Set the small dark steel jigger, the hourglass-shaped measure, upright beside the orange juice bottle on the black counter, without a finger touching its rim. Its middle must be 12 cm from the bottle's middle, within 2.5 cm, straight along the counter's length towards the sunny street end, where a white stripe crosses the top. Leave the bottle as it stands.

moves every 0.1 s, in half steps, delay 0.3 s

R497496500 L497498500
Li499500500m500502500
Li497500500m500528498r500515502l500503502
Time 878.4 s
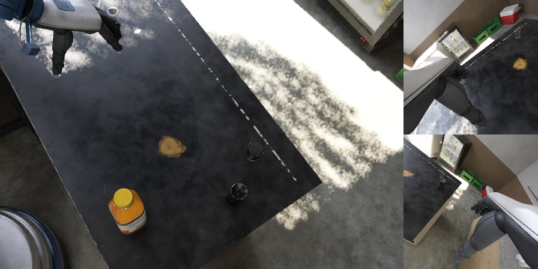C565 R521680222500600500584500554136t521485675i530648677m506649678r482650673l460647646e427664129 L448694391499600501416500446136t521515675i530351677m506351678r482350673l460353646e335673433

Li495500500m500561479r500559491l502532509
Li494500499m502575446r502583458l508576494
Li495500500m503551441r504566425l510584453
Lm502520461r503527437l506547435
Lm501504485r501504469l501510455
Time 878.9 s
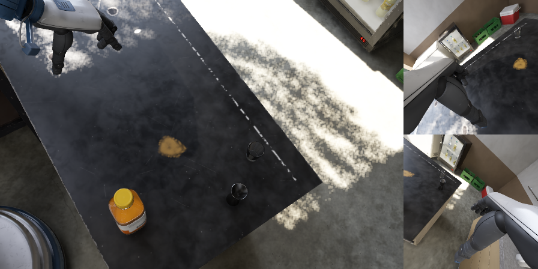C565 R521680222500600500584501554136t521485675i530648677m506649678r482650673l460647646e427664129 L448694391499600500416500446103t521516675i523355678m507429637r484430643l466417647e335673433

Lm501501491l500498481
Lr500500498l501500494
Lm500500496l501500497
Ll501500498
hold
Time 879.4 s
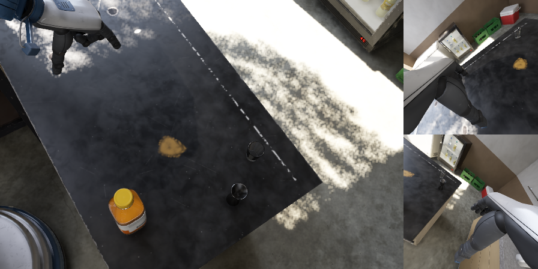C565 R521680222500600500584501554136t521485675i530648677m506649678r482650673l460647646e427664129 L448694391499600501416500446100t521516675i522352676m509438606r486443594l470445586e335673433

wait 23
L509502492498500499500t500498501i500509502
L525506482495500496500t500495501i500512502
L544510469492500494500t500492501i500513501
L555512462491500492500t500490501i500511500
L568514453488498490500t500489501i500510500
L576516449486498488500i500510500
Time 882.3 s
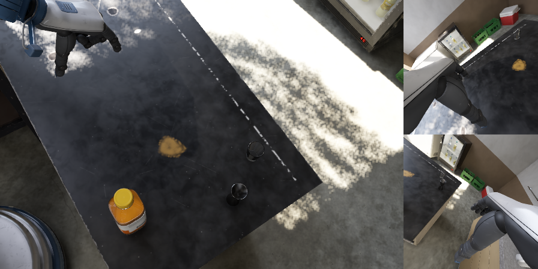C565 R521680222500600500584501554136t521485675i530648677m506649678r482650673l460647646e427664129 L452695388501600498416500446091t522513676i522363678m509438606r486443594l470445585e339675431

L582518446483498486500i500510500e550528459
L580518447482498485500t499498498i499510500e545528459
L582518449480498483500t500494499i500510500e542532457
L582518449479498482500t500491500i500510500e540536452
L582518449477498481500t500490500i500505500e537536450
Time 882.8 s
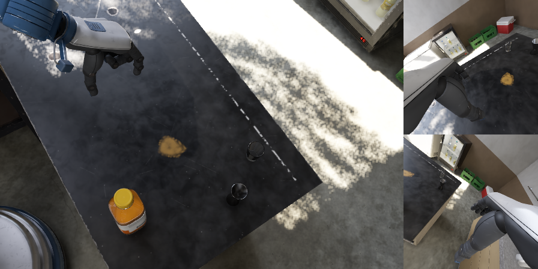C565 R521680222500600500584501554136t521485675i530648677m506649678r482650673l460647646e427664129 L472700375508599486417499445070t522500677i522380678m509438606r486443594l470445585e352681421

L580518447477496481500t500490500i500504500e535536449
L580518447479496482500t500490500
L582518446479496482500t500489500
L582518446480496481500t500499500i500501500
L582520446480496481500t500493499i500510499m500500498r500500498l500500498
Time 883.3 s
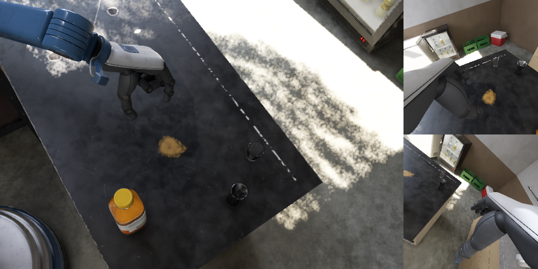C565 R521680222500600500584501554136t521485675i530648677m506649678r482650673l460647646e427664129 L494705360520592468417499444050t521486677i522391678m509438606r486443594l470445585e362689409

L582518449480496481500t500499500i500501500m500500499r500500499l500499500e537524440
L580518447480496483500t500496500i500498500m500500501r500500501l500500501
L579522446482496485500t500498500r500500501
L579524446483496486500
L571524450487496487500
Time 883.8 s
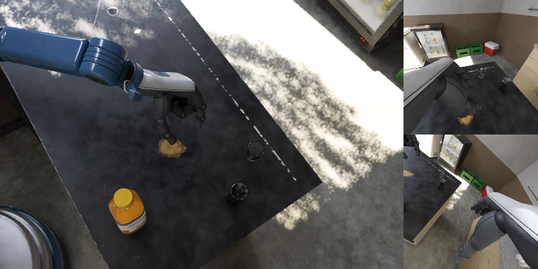C565 R521680222500600499584501554136t521485675i530648677m506649678r482650673l460647646e427664129 L517710346532582452418499443039t521477676i522396678m509438604r486443593l470444584e372695394

L557520457491496489500
L540518468
L525514476e520496470
L510508488
hold
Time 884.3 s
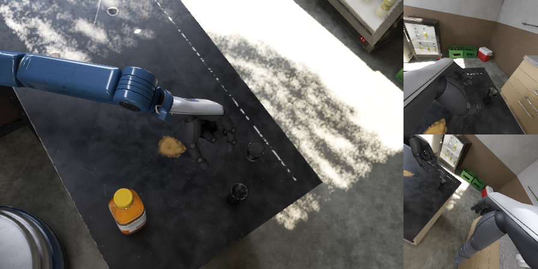C565 R521680222500600500584501554136t521485675i530648677m506649678r482650673l460647646e427664129 L536716332539573443418499442038t521475676i522393678m509438606r486443594l470445585e381696379

hold
L499496502500500497500
hold
hold
hold
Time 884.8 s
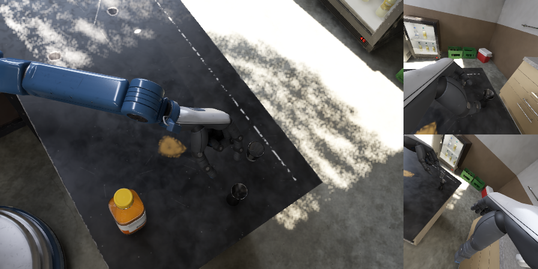C565 R521680222500600500584501554136t521485675i530648677m506649678r482650673l460647646e427664129 L538717330540572444419500442038t521475676i522393678m509438606r486443594l470445585e382696378

hold
L494494501
L493494502
hold
L496496502
hold
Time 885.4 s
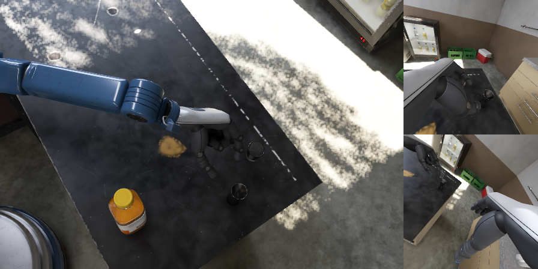C565 R521680222500600500584501554136t521485675i530648677m506649678r482650673l460647646e427664129 L538717330541572444419500442038t521475676i522393678m509438606r486443594l470445585e382697378

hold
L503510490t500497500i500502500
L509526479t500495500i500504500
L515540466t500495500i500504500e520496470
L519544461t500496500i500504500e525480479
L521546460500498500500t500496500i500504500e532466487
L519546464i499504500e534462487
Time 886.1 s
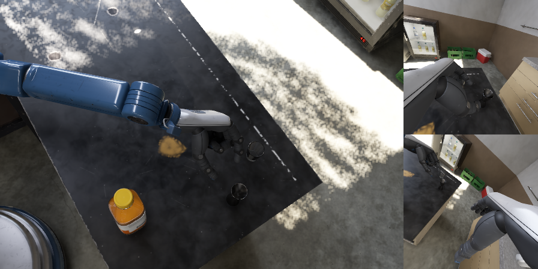C565 R521680222500600500584501554136t521485675i530648677m506649678r482650673l460647646e427664129 L540721327540572443419500442033t521471676i522396678m509438606r486443594l470445585e384697375

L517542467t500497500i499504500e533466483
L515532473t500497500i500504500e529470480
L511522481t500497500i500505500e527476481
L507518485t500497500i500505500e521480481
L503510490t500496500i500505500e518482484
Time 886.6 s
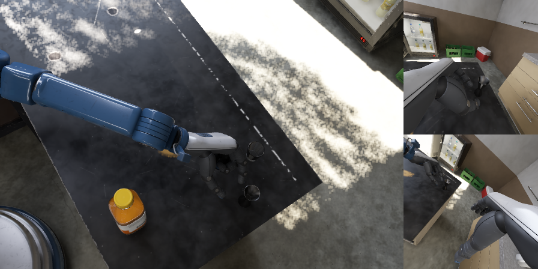C565 R521680222500600500584501554136t521485675i530648677m506649678r482650673l460647646e427664129 L546734317541572443419500442025t521466676i521402678m509438606r486443594l470445585e390689372

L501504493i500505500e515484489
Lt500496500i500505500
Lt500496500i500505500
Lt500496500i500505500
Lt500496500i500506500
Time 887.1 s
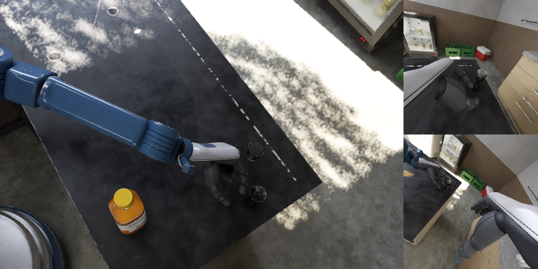C565 R521680222500600500584501554136t521485675i530648677m506649678r482650673l460647646e427664129 L548737315541572444419500441017t522461676i522409678m509438606r486443594l470445585e393686371

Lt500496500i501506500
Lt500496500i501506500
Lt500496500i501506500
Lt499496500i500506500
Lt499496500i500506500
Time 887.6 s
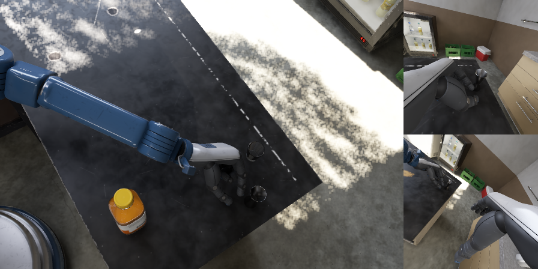C565 R521680222500600500584501554136t521485675i530648677m506649678r482650673l460647646e427664129 L548737315541572444419500441006t522455676i523417678m509438606r486443594l470445585e393686371

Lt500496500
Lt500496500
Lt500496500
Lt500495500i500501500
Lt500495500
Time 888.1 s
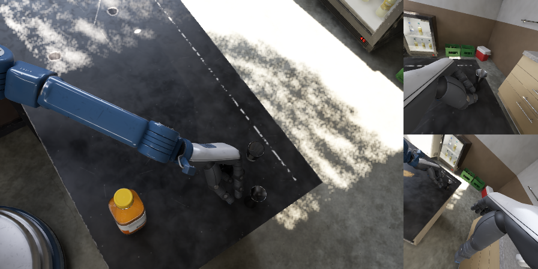C565 R521680222500600500584501554136t521485675i530648677m506649678r482650673l460647646e427664129 L548737315541572444419500441000t521448676i523426679m509438606r486443594l470445585e393686371

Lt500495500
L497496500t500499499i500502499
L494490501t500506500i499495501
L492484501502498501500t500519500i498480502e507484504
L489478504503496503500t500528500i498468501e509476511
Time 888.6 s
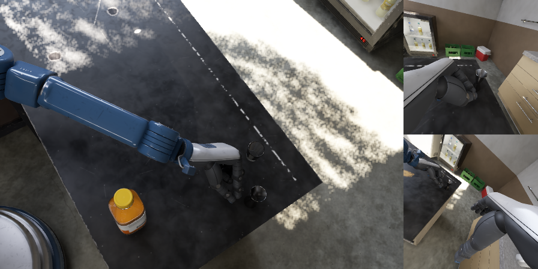C565 R521680222500600500584501554136t521485675i530648677m506649678r482650673l460647646e427664129 L548737315541572444419500441000t521444677i523426679m509438606r486443594l470445585e393686371

L491472505503494503500i499474500e511472512
L492470506503494503500i499484498e512472507
L496468507503492503500e515470504
L499470510505492504500e518466500
L501472511503492505500e520464498
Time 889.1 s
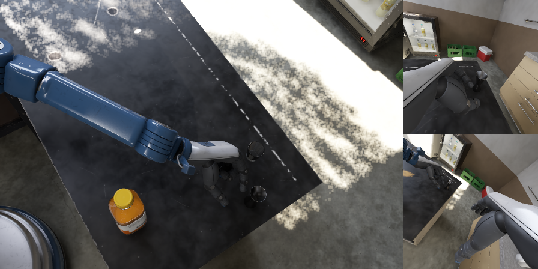C565 R521680222500600500584501554136t521485675i530648677m506649678r482650673l460647646e427664129 L547733316542573446421500438034t521473677i522397680m509438606r486443594l470445585e393682375

L504470511503492505500e521462494
L504472511505492504500e522462492
L507474511503494503500e522464490
L508478512503494503500e522464487
L509480511503494503500e521466484
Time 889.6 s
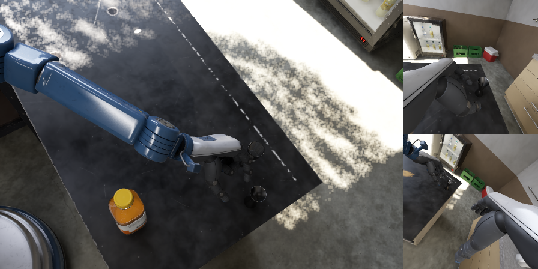C565 R521680222500600500584501554136t521485675i530648677m506649678r482650673l460647646e427664129 L548726319544576452426499432038t521475677i521393678m509438606r486443594l470445585e397674377

L509482508503496503500e520470483
L509488505e517474483
L506492502502498501500e517476483
L503496503e514482483
Le510492485
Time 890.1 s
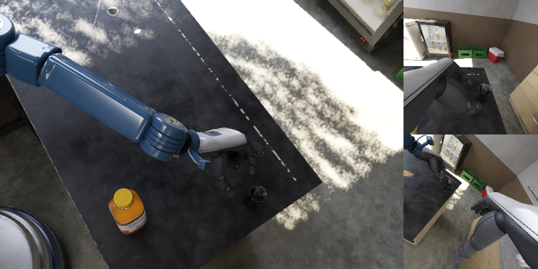C565 R521680222500600500584501554136t521485675i530648677m506649678r482650673l460647646e427664129 L551722321544578456430500429038t521475677i521393678m509438606r486443594l470445585e401666376

hold
hold
hold
hold
L505510491t500494500i500504500
L513526482t500492500i500506500
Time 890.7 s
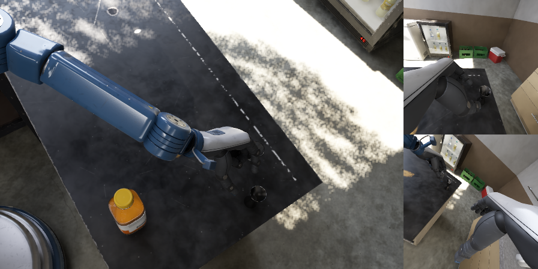C565 R521680222500600500584501554136t521485675i530648677m506649678r482650673l460647646e427664129 L552722322544579457430500428038t521475677i521393678m509438606r486443594l470445585e402663375

L519540474500500497500t500493500
L523544472t500494500i500506500
L522542474t500495500i500506500
L518534479t500495500i500506500
L512524486t500495500i500506500
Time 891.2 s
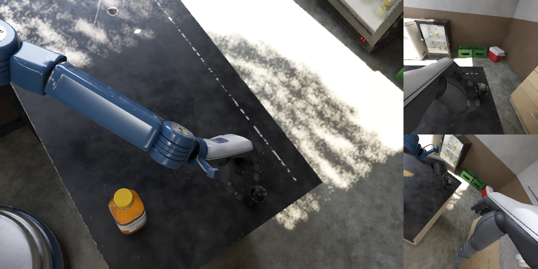C565 R521680222500600500584501554136t521485675i530648677m506649678r482650673l460647646e427664129 L556729317544578456430500429026t521466677i521399678m509438606r486443594l470445585e404667366

L506518490t500495500i500506500
L504512493t500494500i500506500
L501506496t500495500i500506500
Lt500494500i500506500
Lt500494500i500507500
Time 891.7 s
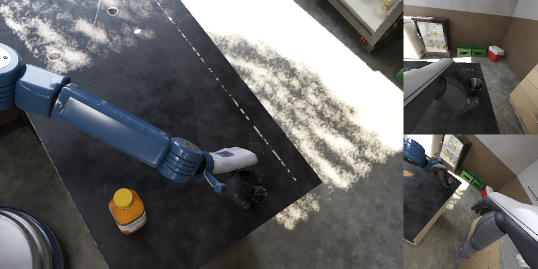C565 R521680222500600500584501554136t521485675i530648677m506649678r482650673l460647646e427664129 L560736313545578456430500429013t521458677i522408679m509438606r486443594l470445585e406669355

L496496502t500494500i501507500
Lt500498499i500503499
Lt500494498i501506498m500500498r500500499l501500499
Lt501489496i502510496m500501495r500500496l501500496
Lt501486496i502513496r500500496
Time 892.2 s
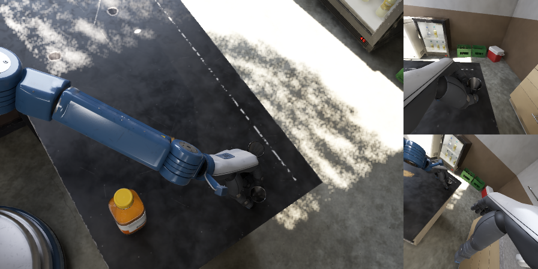C565 R521680222500600500584501554136t521485675i530648677m506649678r482650673l460647646e427664129 L561737313545578457430501429005t521453678i522415679m509438606r486443594l470445585e407669354

L494496501m500500495r500500496l501499496
Lm500500495r500500496l501499496
Lr500500496
Lm500500496r500499496l500499497
Lm500500496r500499496l500499497
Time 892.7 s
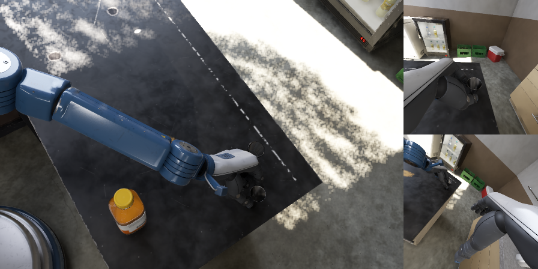C565 R521680222500600500584501554136t521485675i530648677m506649678r482650673l460647646e427664129 L561737313545578457430501428003t522452677i522417678m509438598r486443587l470444579e406669354

hold
Lm500500496r499499497l500499497
hold
Lm500499497r499498498l500499498
hold
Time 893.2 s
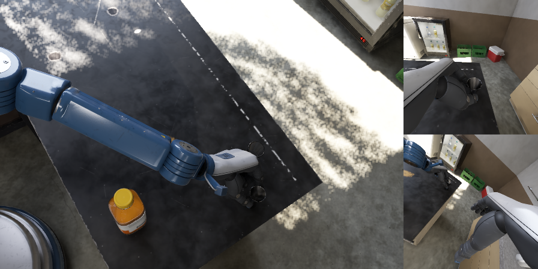C565 R521680222500600500584501554136t521485675i530648677m506649678r482650673l460647646e427664129 L561737313545578457430501428003t522452677i522417678m509438593r486442582l470442575e406669354

L494496498m500498498r500498498l500499499
hold
L494496501
L492488504
L488474505e505486509
L477458512500502500500
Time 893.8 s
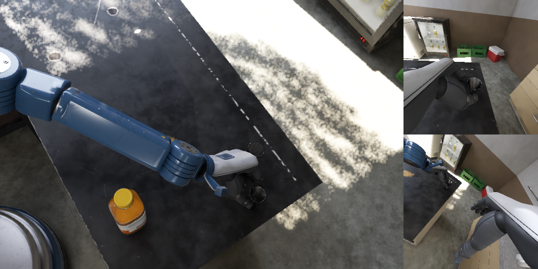C565 R521680222500600500584501554136t521485675i530648677m506649678r482650673l460647646e427664129 L561737313545578457430501428004t522452677i522417678m509436589r486440580l469440572e406669354

L461448519500506500500e489476569
L439448532499508502500e476480597
L424446541499512502500e465480611
L413452548499514502500e452486614
L409456549499518502500e443484612
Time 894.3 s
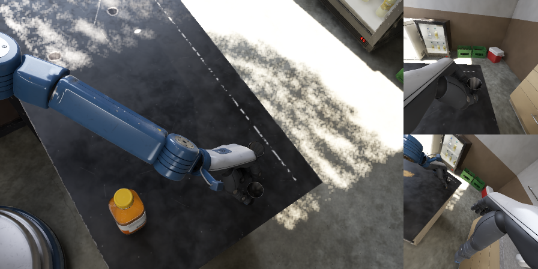C565 R521680222499600500584501554136t521485675i530648677m506649678r482650673l460647646e427664129 L555729316545578456429501429004t522451677i522417678m509435589r486440579l469440572e403665371

L408466548499520502500e443484603
L406472547499520502500e441482596
R497498500 L402478543499520502500e434482591
L397482539497520503500
L395490532497520503500
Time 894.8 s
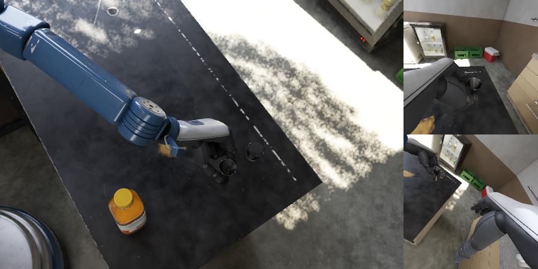C565 R521680222500600500584500554136t521485675i530648677m506649678r482650673l460647646e427664129 L533718327540578452422502438004t522451677i522417678m509435589r486440579l469440572e388662400

L393500522499522502500e432488569
L393510510500522503500e434490560
L393514500500520503500e438496550
L394522490497518503500e440504541
L393528484499518502500e442508535
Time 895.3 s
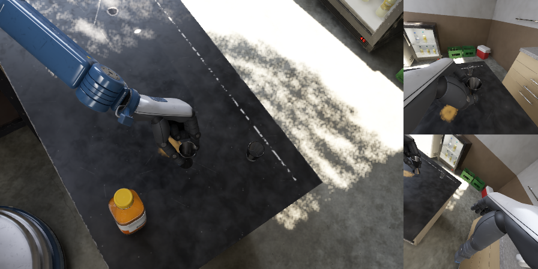C565 R521680222500600500584500554136t521485675i530648677m506649678r482650673l460647646e427664129 L507716335532578446413502451004t522451677i522417678m509435589r486440579l469440572e368660420

L396532478499518502500e447510529
L398536475499518502500e450516523
L408538476499514502500e456516518
L420540477499512502500e463522510
L439536480e472522505
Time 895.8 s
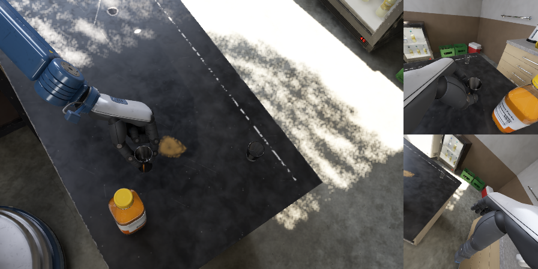C565 R521680222500600500584501554136t521485675i530648677m506649678r482650673l460647646e427664129 L479723330523578442407502464004t522451677i522417678m509435589r486440579l469440572e352663429

L456534487e482522500
L472528493e490520497
L483524496
L491514498499502502500
hold
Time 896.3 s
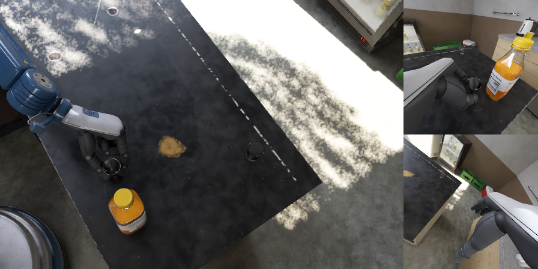C565 R521680222500600500584501554136t521485675i530648677m506649678r482650673l460647646e427664129 L464732326520578441405501469004t522451677i522417678m509435589r486440579l469440572e344670431

hold
hold
hold
hold
L499500502
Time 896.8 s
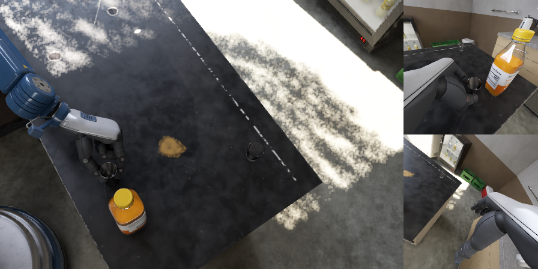C565 R521680222500600500584501554136t521485675i530648677m506649678r482650673l460647646e427664129 L464734326519578440405500470004t522451677i522417678m509435589r486440579l469440572e343670431

hold
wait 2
L491502498
L485506496
L485510496
L488508498
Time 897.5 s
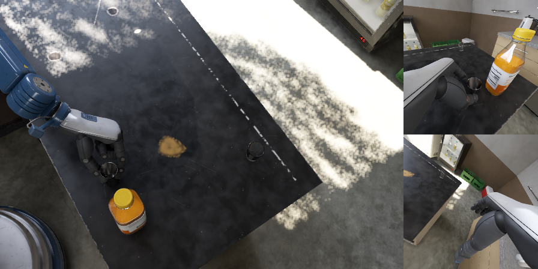C565 R521680222500600500584501554136t521485675i530648677m506649678r482650673l460647646e427664129 L463735325519578440405500470004t522451677i522417678m509435589r486440579l469440572e343671431

L493506499
hold
L497500500
hold
hold
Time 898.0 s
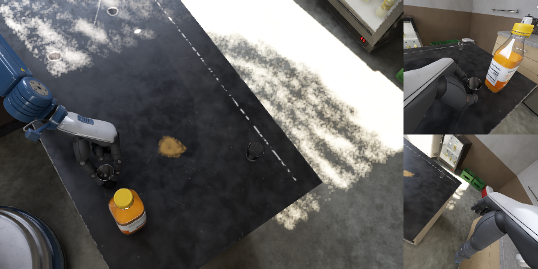C565 R521680222500600500584501554136t521485675i530648677m506649678r482650673l460647646e427664129 L461737325519578440405500470004t522451677i522417678m509435589r486440579l469440572e342673430

hold
Lt501493498i501506498
Lt500501500i500501500
Li500499500
hold
Lt500500499i500499500
Lt500501500i500499500
Lt500505500i499495500m500500501r500500501l500500501
Lt500509500i499491499m500499505r500503504l500500504
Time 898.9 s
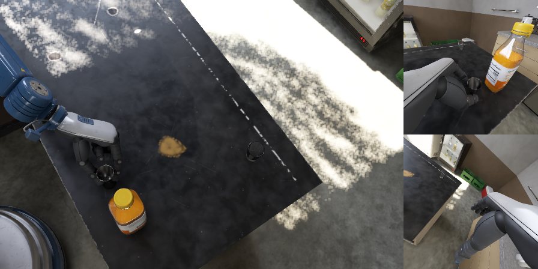C565 R521680222500600500584501554136t521485675i530648677m506649678r482650673l460647646e427664129 L461737325519578440405500470007t521453677i522415679m509436589r486440579l469440572e342673430

Lt500509500i499490500m500502509r500502509l501503507
Lm500505508r500501506l501504508
Lt500502500m499502508r500500503l501502506
Lm499500507r500500503
Lm500500503l501500502
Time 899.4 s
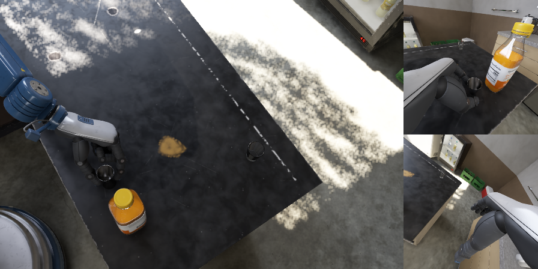C565 R521680222500600500584501554136t521485675i530648677m506649678r482650673l460647646e427664129 L461737325519578440405500470021t521463677i521405678m509437597r486442586l469443578e342673430

Lm500499503r500500503l501500502
L496492505r500500503l501501502
L494480513r500500503
L489464525
L486446538
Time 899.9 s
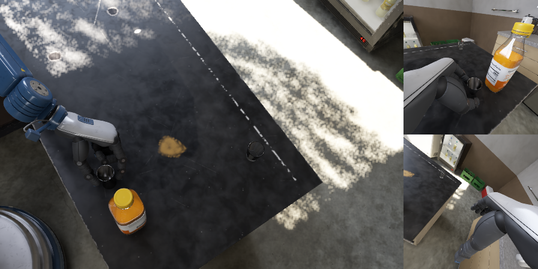C565 R521680222500600500584501554136t521485675i530648677m506649678r482650673l460647646e427664129 L461737325519578440405500470022t521464677i521403679m509439604r486442591l470444584e342673431

L484430547e479436532
L482418550e476422535
L482416550e476420532
L483422543e478428526
L486434533
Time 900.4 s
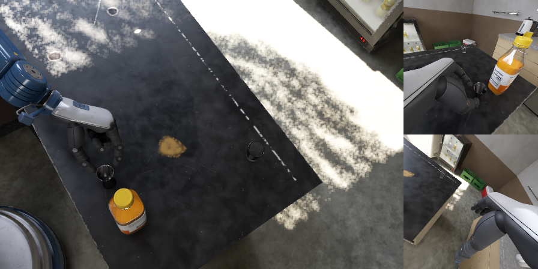C565 R521680222500600500584501554136t521485675i530648677m506649678r482650673l460647646e427664129 L459723335520578440405500469022t521464677i521403679m509438605r486443593l470445585e336661437

L491448524
L493464515
hold
hold
hold
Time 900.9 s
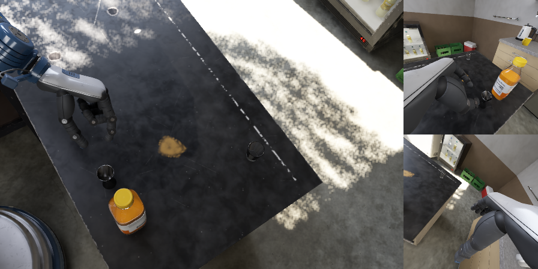C565 R521680222500600500584501554136t521485675i530648677m506649678r482650673l460647646e427664129 L456709342519578440405500469022t521464677i521403679m509438605r486443593l470445585e330648442

hold
hold
hold
hold
hold
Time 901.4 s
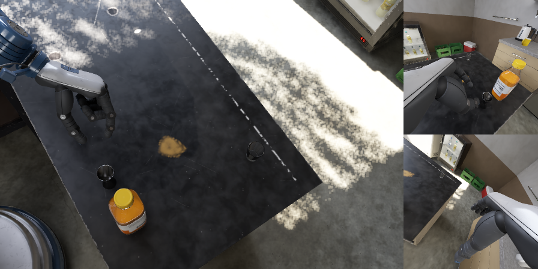C565 R521680222500600500584501554136t521485675i530648677m506649678r482650673l460647646e427664129 L456708343519578440405500470022t521464677i521403679m509438605r486443593l470445585e330648442

hold
hold
hold
hold
hold
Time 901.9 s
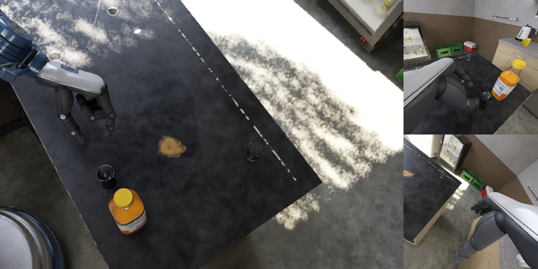C565 R521680222500600500584501554136t521485675i530648677m506649678r482650673l460647646e427664129 L456708343519578440405500470022t521464677i521403679m509438605r486443593l470445585e330648442

done
